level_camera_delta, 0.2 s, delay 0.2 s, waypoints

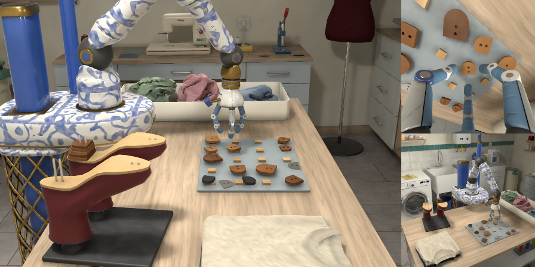R 86 550 1460, -2 100 0, -7 0 100, 47, tips 0 -32 147, 28 16 147, -27 16 147. Base. Camera 637, -1 36 93, 100 2 0

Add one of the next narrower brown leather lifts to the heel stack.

R510526512500499499501t500500500i500500500m500500500 B501500500
